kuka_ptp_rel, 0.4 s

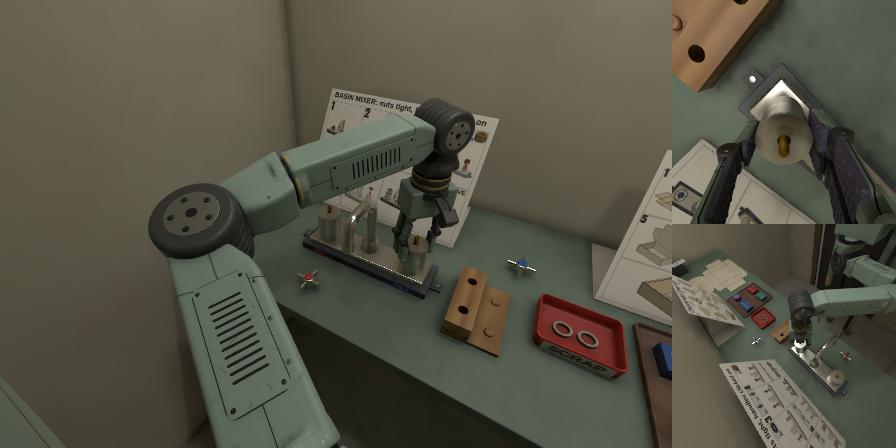R joints -69 101 80 101 77 98 101, 700 145 89, 0 0 -100, -71 71 0, 49. Torso joints 583. Base. Head 31 40. Camera 229 44 523, 66 40 -64, 52 -86 0

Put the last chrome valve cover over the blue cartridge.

PTP_REL {A1 0.01, A2 -0.02, A3 0.05, A4 -0.01, A5 0.01, A6 -0.03, A7 0.01}
GRIP(66.2)
